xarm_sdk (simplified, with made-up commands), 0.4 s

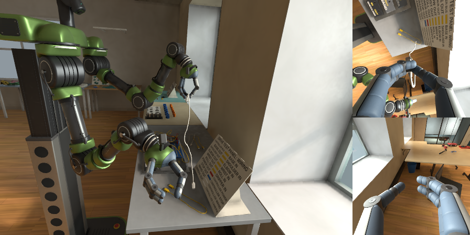R 472 -634 426, 15 -93 -35, -98 -20 9, 24, tips 0 -21 145, 12 20 146, -12 20 147. L 608 -117 560, 0 -22 -97, 92 -37 9, 0, tips 0 8 143, 12 1 141, -12 -16 147. Base. Camera 433 -980 738, 13 94 -32, 99 -12 5
right.set_servo_cartesian([472.0, -634.3, 426.5, 165.3, -69.1, -64.9])
right.set_gripper_position(164)
right.move_thumb(0.0, -21.4, 145.3)
right.move_index(11.5, 20.0, 146.3)
right.move_middle(-11.5, 20.2, 146.8)
left.set_servo_cartesian([608.2, -116.7, 560.1, 174.9, 11.9, 67.0])
left.set_gripper_position(0)
left.move_thumb(0.0, 8.2, 142.7)
left.move_index(11.5, 1.3, 140.6)
left.move_middle(-11.5, -15.6, 146.9)
base.move(0.0, 0.0, 0.0)

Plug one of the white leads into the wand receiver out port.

right.set_servo_cartesian([472.0, -634.2, 426.6, 165.3, -69.1, -64.9])
left.set_servo_cartesian([608.1, -116.7, 560.2, 174.9, 11.9, 67.0])
left.move_thumb(0.0, -9.0, 134.2)
left.move_index(11.5, 6.5, 137.6)
left.move_middle(-11.5, 14.3, 131.0)
